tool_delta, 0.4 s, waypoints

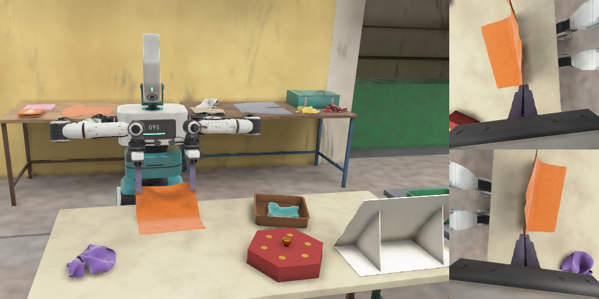R -334 681 1565, 3 99 -13, 21 -13 -97, 2. L -115 681 1615, 3 99 -13, -21 14 97, 2. Base. Camera 1606, 1 30 95, 100 -4 0

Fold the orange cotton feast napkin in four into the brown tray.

R502516503504500500498 L498487505496501500503
